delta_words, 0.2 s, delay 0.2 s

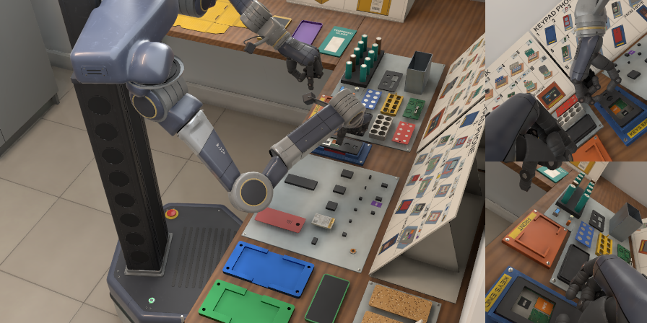R 194 1189 1326, -11 99 7, 44 -1 90, 9, tips 18 30 107, 18 64 108, 6 43 73, -10 41 64, -22 40 58. L 116 1115 1463, 27 95 -17, -81 32 50, 0, tips 21 -44 81, 17 -48 125, 6 -44 74, -10 -40 66, -22 -38 59. Base. Camera 1992, -4 69 72, 100 6 0

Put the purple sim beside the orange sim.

R right 6 up 6 near 6 close 1t500500500i500499500m500500501r500500502l500499502 L right 0t500500500i499500500m500500500r500500501l500500500
